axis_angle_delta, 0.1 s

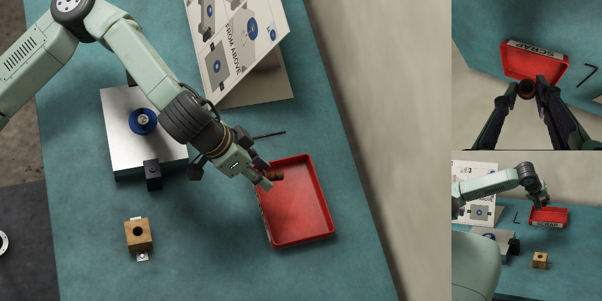R 793 -189 141, 55 -18 -81, -14 94 -31, 30. Base. Camera 552 -738 1443, 13 42 -90, 98 -21 4

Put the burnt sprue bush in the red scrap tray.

position: 1.8 -0.3 -1.5; rotation: 0.57 -0.20 -0.80 14.4; gripper: 2.1
base: 0.0 0.0 0.0
